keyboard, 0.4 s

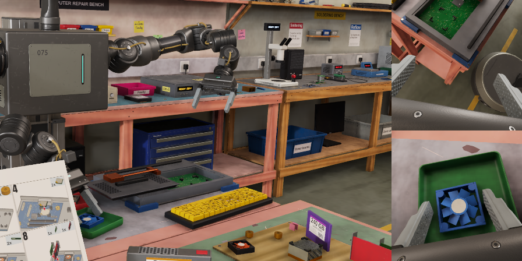R -244 512 1285, 63 69 -34, -47 0 -88, 71. L 66 325 1861, -29 74 -60, -90 0 43, 110. Camera 1327, 1 22 98, 100 -5 0

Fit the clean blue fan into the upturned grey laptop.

R> f1 q1 x20
